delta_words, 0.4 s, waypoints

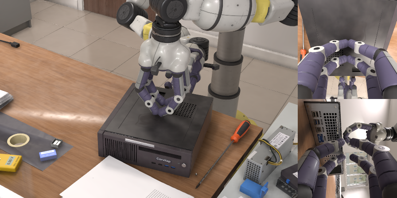R 117 820 1368, -32 -11 -94, 4 -99 11, 14, tips 30 -20 234, 29 20 234, -29 20 234, -29 -19 235. L 60 805 1190, -1 100 -1, -95 -1 32, 0, tips 30 12 231, 29 -7 231, -29 -10 231, -29 9 231. Camera 930, 1 55 84, 100 -2 0

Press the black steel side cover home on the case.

R right 0 tipaway 0 open 1t500500500i500500500m500500500r500500500 L left 1 down 15 tipaway 0t500498498i500506497m500506497r500494497
